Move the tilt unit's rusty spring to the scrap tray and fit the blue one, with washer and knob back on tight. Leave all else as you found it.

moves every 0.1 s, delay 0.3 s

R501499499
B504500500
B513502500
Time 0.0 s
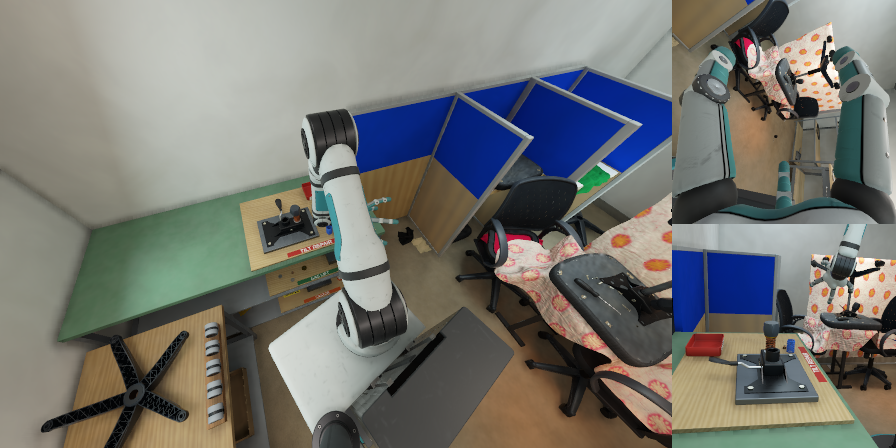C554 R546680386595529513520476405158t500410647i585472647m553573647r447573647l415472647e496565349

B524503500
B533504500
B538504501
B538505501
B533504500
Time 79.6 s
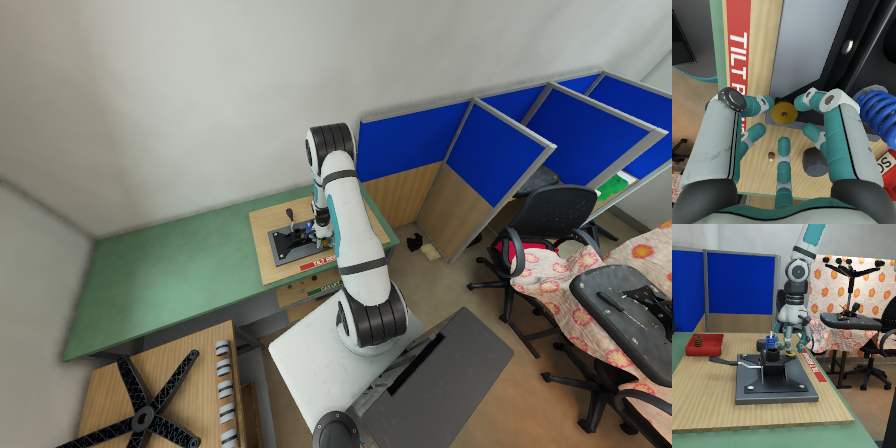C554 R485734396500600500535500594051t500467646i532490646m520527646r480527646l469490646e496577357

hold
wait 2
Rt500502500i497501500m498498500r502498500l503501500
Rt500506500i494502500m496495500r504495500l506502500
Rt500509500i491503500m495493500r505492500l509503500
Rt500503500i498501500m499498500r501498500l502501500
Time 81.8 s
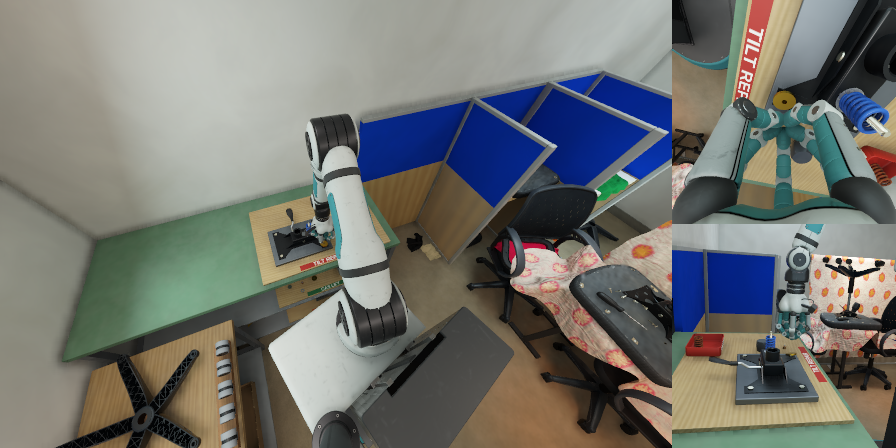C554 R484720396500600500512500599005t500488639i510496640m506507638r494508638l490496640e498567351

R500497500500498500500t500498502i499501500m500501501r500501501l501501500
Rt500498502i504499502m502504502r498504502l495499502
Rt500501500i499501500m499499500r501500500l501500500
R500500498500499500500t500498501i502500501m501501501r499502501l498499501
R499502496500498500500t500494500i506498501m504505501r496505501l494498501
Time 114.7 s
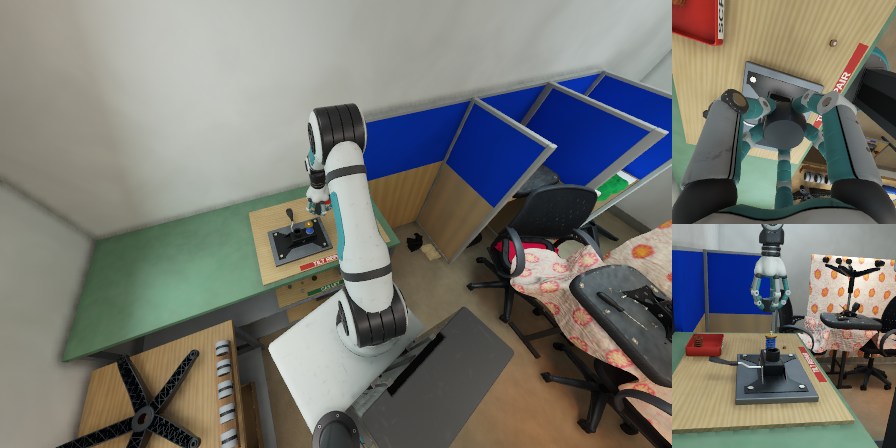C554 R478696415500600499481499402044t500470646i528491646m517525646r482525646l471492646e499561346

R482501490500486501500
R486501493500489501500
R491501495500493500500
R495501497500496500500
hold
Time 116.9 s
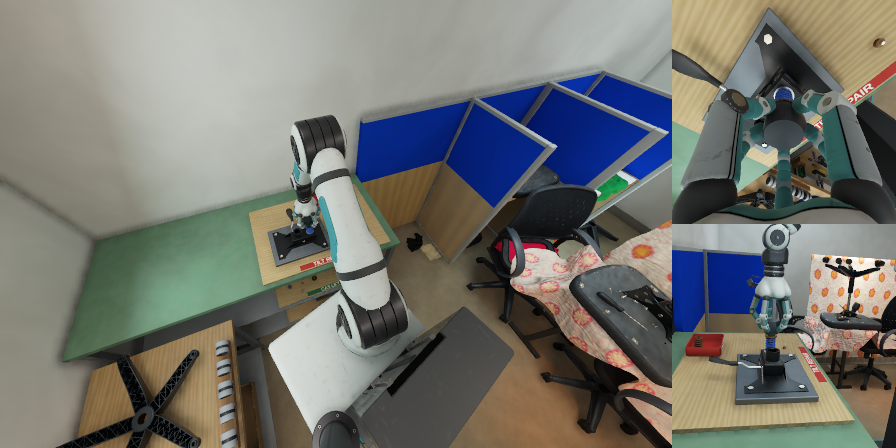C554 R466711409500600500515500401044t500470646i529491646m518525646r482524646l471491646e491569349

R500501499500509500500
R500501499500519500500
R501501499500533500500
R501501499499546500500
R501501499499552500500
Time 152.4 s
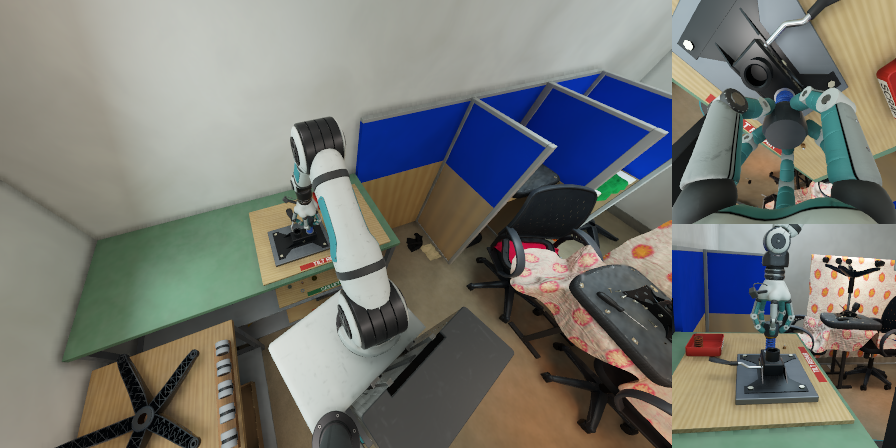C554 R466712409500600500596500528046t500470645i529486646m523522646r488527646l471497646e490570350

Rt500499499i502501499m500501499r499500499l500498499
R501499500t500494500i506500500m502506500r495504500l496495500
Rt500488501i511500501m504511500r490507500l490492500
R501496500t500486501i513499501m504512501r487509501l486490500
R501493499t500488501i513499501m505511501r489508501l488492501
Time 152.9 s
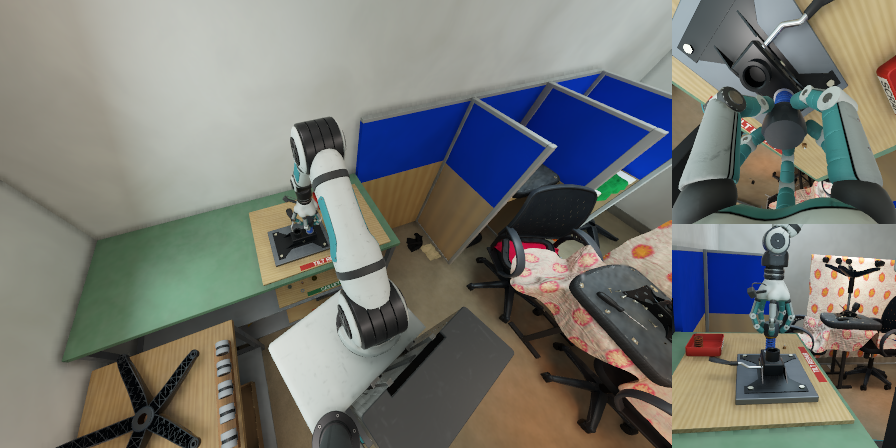C554 R466712409500600500597500526051t500467645i531485645m524524646r486530645l467496646e490570350

R501486499t500489500i512498500m505510500r491508500l490494500
R501478499t500489500i512497500m506510500r493508500l491496500
R501471497503500501500m505508500r494507500l492497500
R502469495507500503500
R504469490511500505500
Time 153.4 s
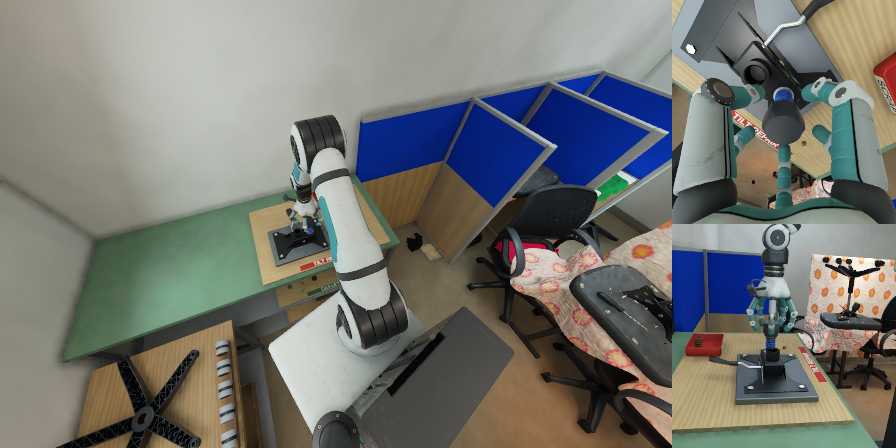C554 R466707409500600500597500525086t500448646i548484647m530540647r471541646l452484646e491566347

R507471485514500506500
R509474479515500506500m500501500
R510477476515500506500
R510480475515500506500
R510482476514500506500
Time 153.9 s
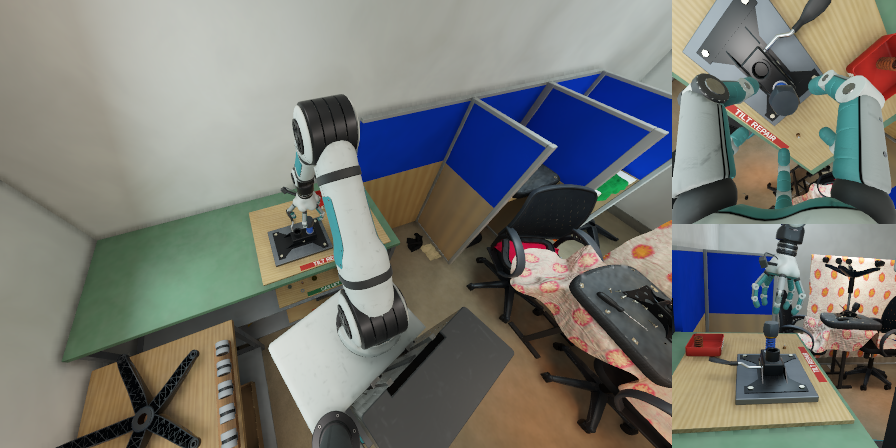C554 R468691405492598519597503526099t500442646i554482646m534546647r466546646l445482647e498549332

R509485480512500505500
R507488484510500504500
R505492489507500502500
R504495493504500501500
R503497496502500501500
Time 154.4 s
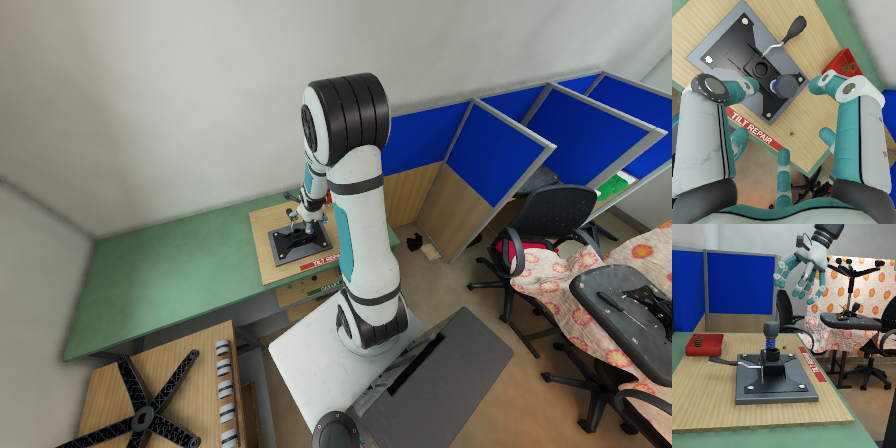C554 R472681394482588544596506527099t500442646i555482646m534547647r466546646l445482647e504538317

hold
hold
hold
hold
hold
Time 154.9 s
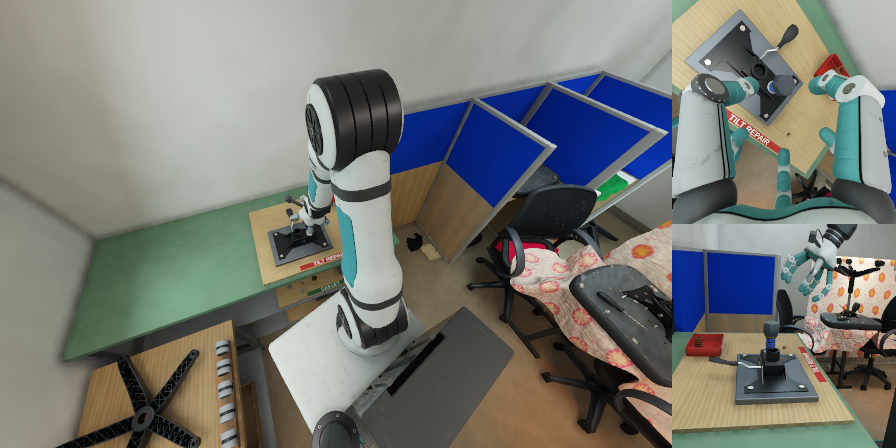C554 R473679391481585549596506527099t500442646i555482646m534547647r466546646l445482647e505537314

hold
hold
hold
hold
hold
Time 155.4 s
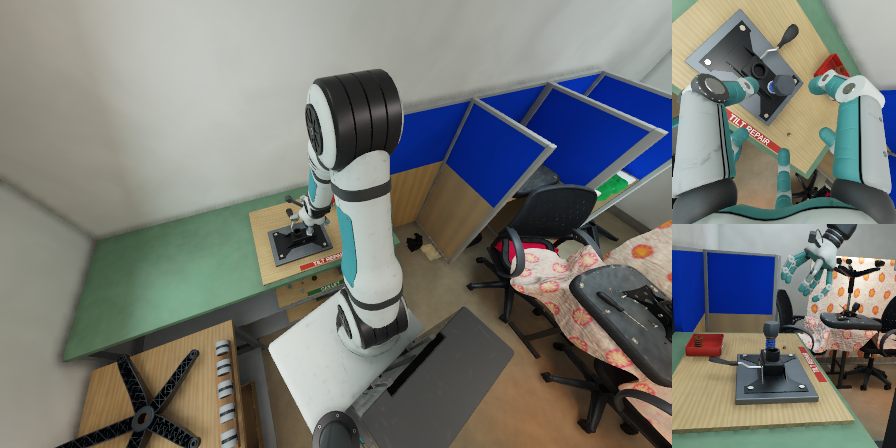C554 R473679391481585549596506527099t500442646i555482646m534547647r466546646l445482647e505537314

hold
hold
hold
hold
hold
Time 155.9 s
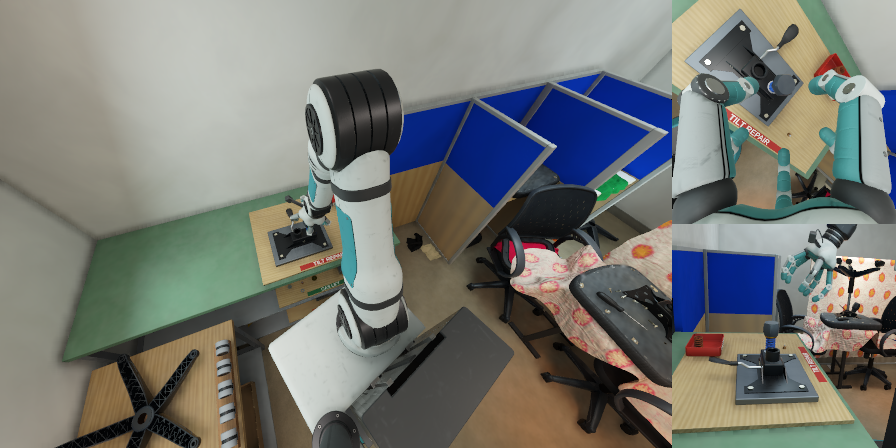C554 R473679391481585549596506527099t500442646i555482646m534547647r466546646l445482647e505537314

done
